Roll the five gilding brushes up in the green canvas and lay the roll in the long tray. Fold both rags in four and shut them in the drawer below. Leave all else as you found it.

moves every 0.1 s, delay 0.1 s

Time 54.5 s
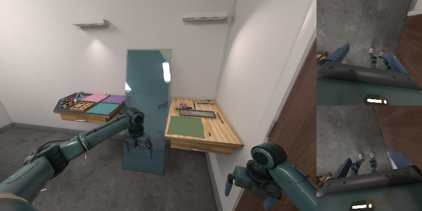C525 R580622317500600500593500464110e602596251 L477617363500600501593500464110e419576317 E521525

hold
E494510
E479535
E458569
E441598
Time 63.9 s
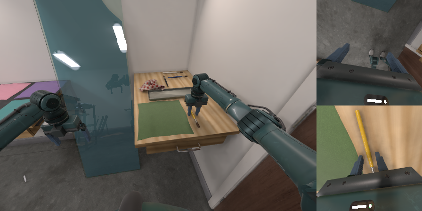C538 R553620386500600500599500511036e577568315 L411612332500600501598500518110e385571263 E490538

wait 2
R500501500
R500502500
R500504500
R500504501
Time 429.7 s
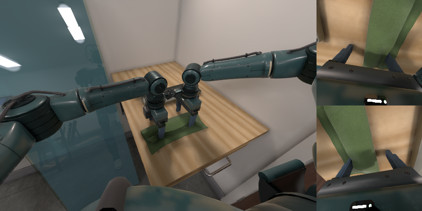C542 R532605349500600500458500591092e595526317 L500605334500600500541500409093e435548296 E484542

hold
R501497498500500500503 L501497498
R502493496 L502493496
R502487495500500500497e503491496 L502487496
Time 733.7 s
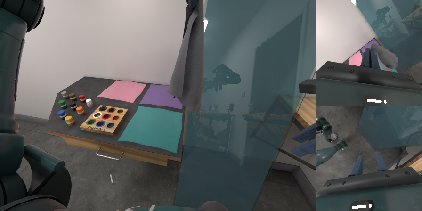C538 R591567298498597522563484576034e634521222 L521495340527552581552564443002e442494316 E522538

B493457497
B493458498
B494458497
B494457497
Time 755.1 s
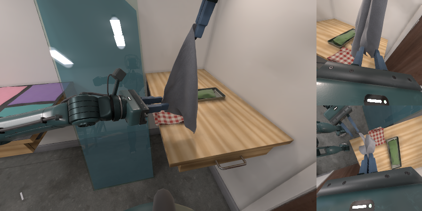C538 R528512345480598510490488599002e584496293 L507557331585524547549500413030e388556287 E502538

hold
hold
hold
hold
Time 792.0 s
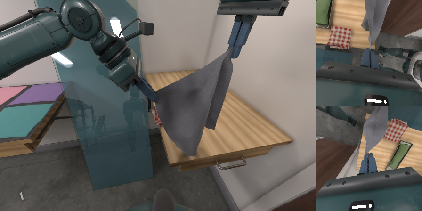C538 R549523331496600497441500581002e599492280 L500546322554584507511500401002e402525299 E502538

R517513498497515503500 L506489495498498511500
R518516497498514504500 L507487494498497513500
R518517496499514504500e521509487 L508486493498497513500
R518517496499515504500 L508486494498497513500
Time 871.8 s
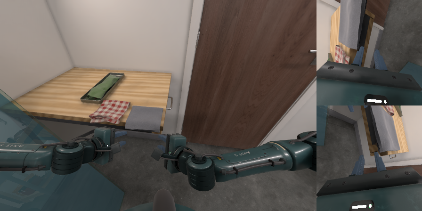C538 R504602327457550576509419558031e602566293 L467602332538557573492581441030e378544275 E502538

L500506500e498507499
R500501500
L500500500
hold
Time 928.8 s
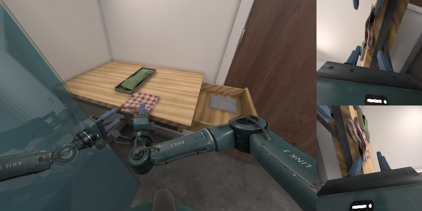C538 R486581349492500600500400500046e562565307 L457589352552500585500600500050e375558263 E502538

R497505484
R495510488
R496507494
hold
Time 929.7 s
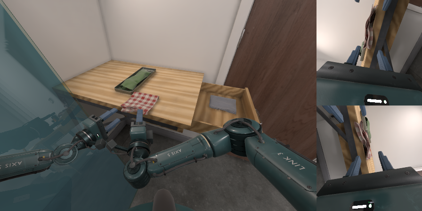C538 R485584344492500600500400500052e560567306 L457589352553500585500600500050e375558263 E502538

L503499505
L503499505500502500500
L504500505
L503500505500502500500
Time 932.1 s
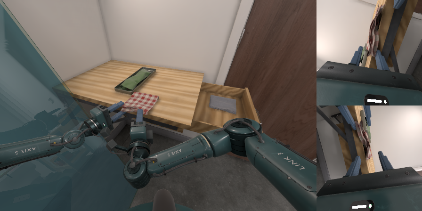C538 R485584344492500600500400500052e560567306 L463584361560500580500600500038e378559269 E502538

L500495501
L501495503
L502496504
L502497505
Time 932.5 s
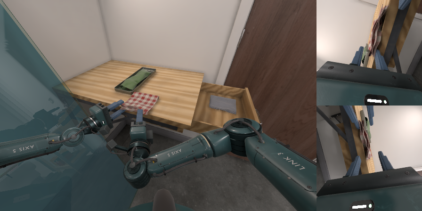C538 R485584344492500600500400500052e560567306 L463582361560500580500600500034e378559270 E502538

L502498505
L500500500500500500497
hold
hold
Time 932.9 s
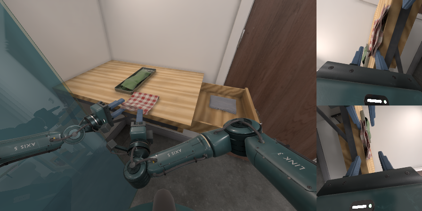C538 R485584344492500600500400500052e560567306 L463582362560500580500600500031e378559270 E502538

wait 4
L501498500
L501497500500499500500
L501496501
L501497503
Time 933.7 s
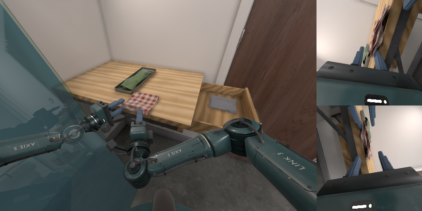C538 R485584344492500600500400500052e560567306 L463581362559500580500600500031e378558270 E502538

L502497504500500500497
L502498505
L502499506
L502500506
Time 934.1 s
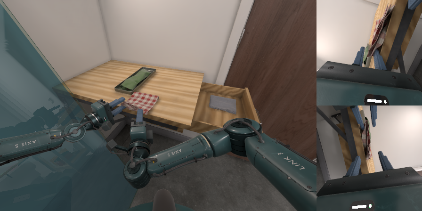C538 R485584344492500600500400500052e560567306 L464580364559500581500600500028e379558271 E502538

L502500505
L502500504
L501500502
hold
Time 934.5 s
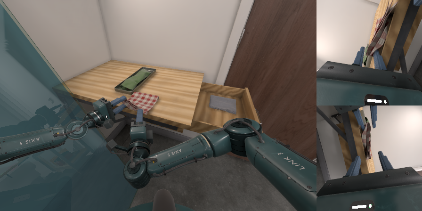C538 R485584344492500600500400500052e560567306 L465580366559500581500600500028e380559273 E502538

hold
hold
hold
L500500501497500501500
L500500501494500503504
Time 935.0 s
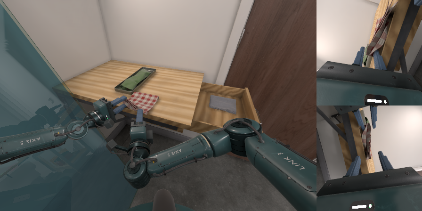C538 R485584344492500600500400500052e560567306 L465580366559501581500600498028e379558273 E502538

L500499502490500505500
L501500502487500505505
L501499502486501506500
L501500502485501506500
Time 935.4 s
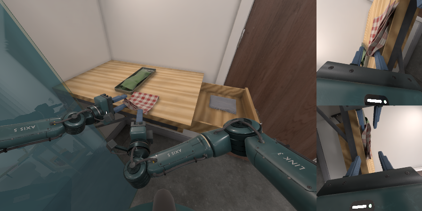C538 R485584344492500600500400500052e560567306 L465580367559519579492598482033e379548276 E502538

L500500502485500506500
L501501502485499506500
L501501502485500506500
L500500503485500506503
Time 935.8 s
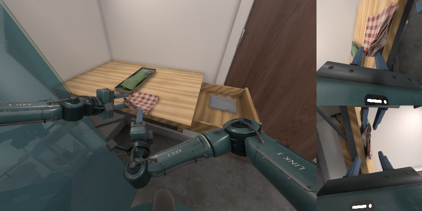C538 R485584344492500600500400500052e560567306 L466580367557540572484591462033e384528282 E502538

L499501503487499505500
L498502502489499505500
L499502501490500504500e520471507
L500500502494500503500
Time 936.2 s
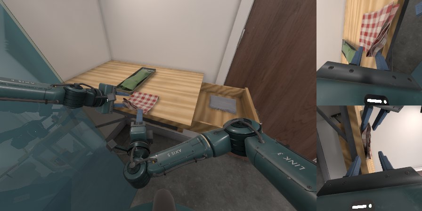C538 R485584344492500600500400500052e560567306 L465581368553555564479582447036e393511286 E502538

Le502498501
L500500500e496506499
Le494508498
Le494509498
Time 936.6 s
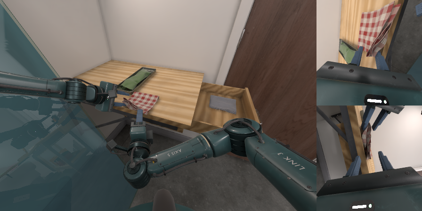C538 R485584344492500600500400500052e560567306 L466580369553557563478581446036e393512286 E502538

Le493510498
Le492513498
L500500500e491516498
Le491518498
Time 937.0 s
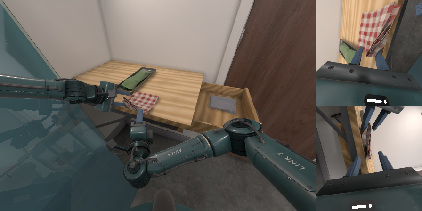C538 R485584344492500600500400500052e560567306 L466580368553557563478581446036e390517285 E502538

Le490521497
Le490524497
L501501500e491524497
L501500500e492524497
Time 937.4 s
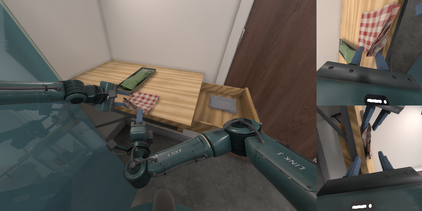C538 R485584344492500600500400500052e560567306 L466581368553557563478581446036e386526284 E502538

Le493525497
Le495522497
Le495524497
L500501500498500500500e498520499
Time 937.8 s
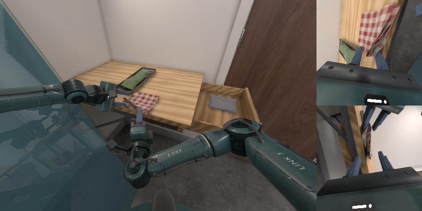C538 R485584344492500600500400500052e560567306 L466580368553557563478581446036e383536283 E502538

L499501501493500502500e503506504
L501503502489500504500
L502499502490500504500
L501500500492500503500
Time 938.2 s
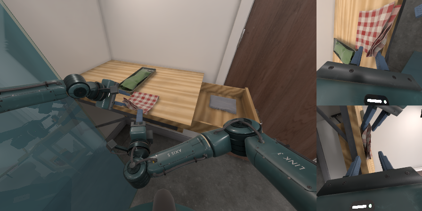C538 R485584344492500600500400500052e560567306 L466581369550566556475573436036e385537286 E502538

L500500500496500502500
hold
hold
L500501500500500500495
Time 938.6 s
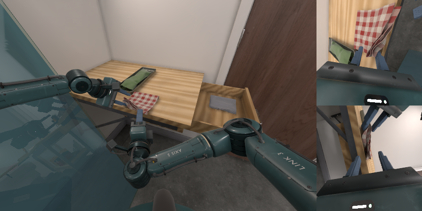C538 R485584344492500600500400500052e560567306 L466581369549569553473570434036e386536287 E502538

L499502499
L499503498499500500493
L499503497
L499503497500500500493
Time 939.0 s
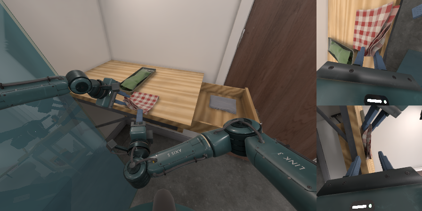C538 R485584344492500600500400500052e560567306 L466582368549570553473569433026e386536287 E502538

L498504497
L499504497500500500493
L499503497
L499502498500500500496
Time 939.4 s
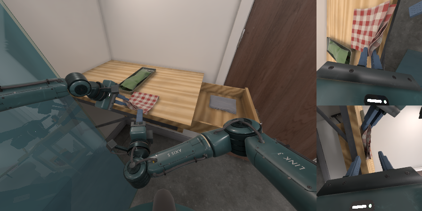C538 R485584344492500600500400500052e560567306 L465584367549570553473569433012e385537286 E502538

L499502499
L500501499500500500497
hold
hold
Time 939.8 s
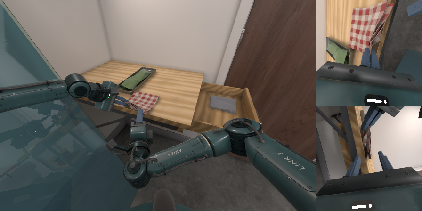C538 R485584344492500600500400500052e560567306 L465584367549570553473569433004e385537285 E502538

hold
hold
L500500500500500500504
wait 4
L499498499501500499500
L499495498502500499500
L498491497504500498500
L499488496505500498500
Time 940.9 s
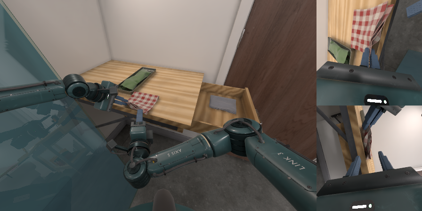C538 R485584344492500600500400500052e560567306 L465583366549568554474571435004e384537284 E502538

L499486497506500497500
L500486499506500498500
L501489501505500498500
L501492501
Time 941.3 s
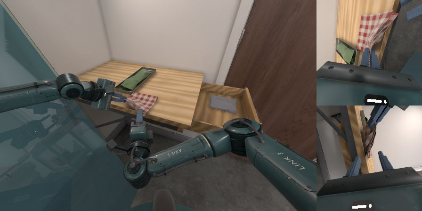C538 R485584344492500600500400500052e560567306 L464577365552561560477578441004e382537281 E502538

L500496500502500499500
L500498500
hold
hold
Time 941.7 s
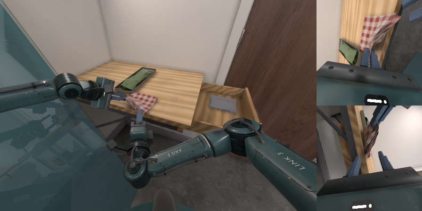C538 R485584344492500600500400500052e560567306 L464576365552559561478579443004e381537280 E502538

hold
R496499500
R491497500500499500500
R485495500500497500500
R481493501500497500503
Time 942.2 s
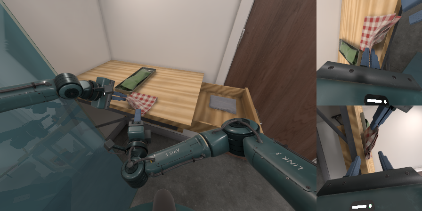C538 R481583344490500600500400500052e558567306 L465576365552559561478579443004e381537280 E502538

R480492504500497500500
R482492507500497500500
R483491510500497500500
R483491511500496500504
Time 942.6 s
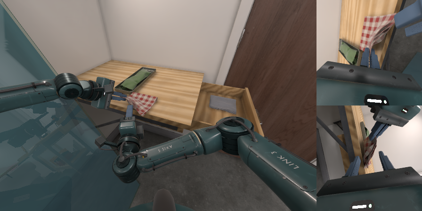C538 R473580347486500599500400500055e553566306 L465576365552559561478579443004e381537280 E502538

R485493513e494492502
R489494515500498500500e495491502
R493496517500498500500
R497497519500498500500
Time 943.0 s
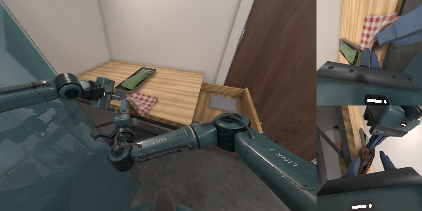C538 R468577353483500599500400500059e551563307 L465576365552559561478579443004e381537280 E502538

R502499520
R506500519
R507500516
R505500511
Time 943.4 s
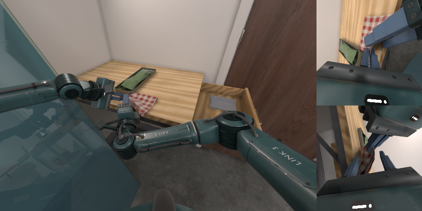C538 R470577361482500598500400500059e553562307 L465576365552559561478579443004e381537280 E502538

R502500505
R501500502
hold
hold
